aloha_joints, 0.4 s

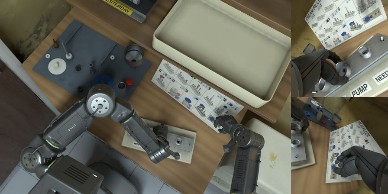R joints 107 51 -104 74 125 -63 -43, 601 -261 172, 0 1 -100, 51 86 0, 8, tips 12 29 104, 20 50 105, 5 50 105, -8 34 56, -18 32 50. L joints 119 -9 -117 100 85 -80 130, 442 -86 85, -1 3 -100, -91 -41 0, 44, tips 13 -11 105, 20 -67 105, 6 -68 105, -9 -35 47, -18 -35 43. Torso joints 719. Base. Camera 182 -125 1251, 29 17 -94, 60 -79 5
[2.069, -0.162, -2.042, 1.746, 1.485, -1.398, 2.277, 0.54, 0.013, -0.011, 0.105, 0.020, -0.067, 0.105, 0.006, -0.068, 0.105, -0.009, -0.035, 0.047, -0.018, -0.035, 0.043, 1.868, 0.890, -1.818, 1.291, 2.179, -1.105, -0.753, 0.10, 0.012, 0.029, 0.104, 0.020, 0.050, 0.105, 0.005, 0.050, 0.105, -0.008, 0.034, 0.056, -0.018, 0.032, 0.050, 0.719, 0.000, 0.000, 0.000]

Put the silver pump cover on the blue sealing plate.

[2.067, -0.161, -2.042, 1.747, 1.484, -1.399, 2.278, 0.60, 0.013, -0.010, 0.105, 0.020, -0.070, 0.105, 0.006, -0.071, 0.106, -0.009, -0.035, 0.047, -0.018, -0.035, 0.043, 1.867, 0.889, -1.818, 1.289, 2.180, -1.105, -0.753, 0.10, 0.012, 0.029, 0.104, 0.020, 0.049, 0.105, 0.006, 0.049, 0.105, -0.008, 0.035, 0.055, -0.018, 0.032, 0.051, 0.719, 0.000, 0.000, 0.000]
